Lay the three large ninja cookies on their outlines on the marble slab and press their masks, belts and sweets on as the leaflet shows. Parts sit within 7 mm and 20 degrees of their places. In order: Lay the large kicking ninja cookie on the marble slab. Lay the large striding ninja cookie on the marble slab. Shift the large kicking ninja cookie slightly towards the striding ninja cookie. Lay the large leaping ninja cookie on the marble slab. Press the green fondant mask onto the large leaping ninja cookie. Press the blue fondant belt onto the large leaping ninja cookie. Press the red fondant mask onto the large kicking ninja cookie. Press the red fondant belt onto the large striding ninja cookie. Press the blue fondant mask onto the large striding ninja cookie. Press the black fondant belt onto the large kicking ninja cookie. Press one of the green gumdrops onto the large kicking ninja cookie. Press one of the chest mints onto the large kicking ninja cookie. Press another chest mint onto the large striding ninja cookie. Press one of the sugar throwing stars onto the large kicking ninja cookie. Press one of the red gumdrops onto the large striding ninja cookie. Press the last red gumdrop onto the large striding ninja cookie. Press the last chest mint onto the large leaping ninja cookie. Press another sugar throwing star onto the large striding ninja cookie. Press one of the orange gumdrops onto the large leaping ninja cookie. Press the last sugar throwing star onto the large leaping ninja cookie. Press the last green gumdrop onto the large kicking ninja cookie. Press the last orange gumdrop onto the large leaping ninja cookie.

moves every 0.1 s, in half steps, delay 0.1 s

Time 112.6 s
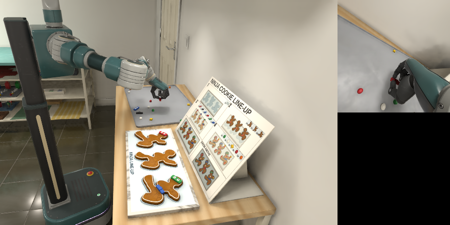C527 R496626527500600500600500507001t518534606i519556608m506545565r490541558l479541553e468564443

R499488388500486500500
R499488388500486500500
R499490388500486500500
R499492388500484500500
R499494388500484500500
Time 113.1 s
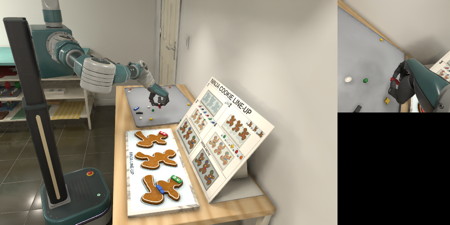C527 R496623497500600500598500519001t518534606i519556608m506545565r490541558l479541553e445556415

R501494387500486500500
R499496388500486500500e396472456
R499496388502486499500e403472468
R499498388502486499500e417470479
R501500387500486500500e435468488
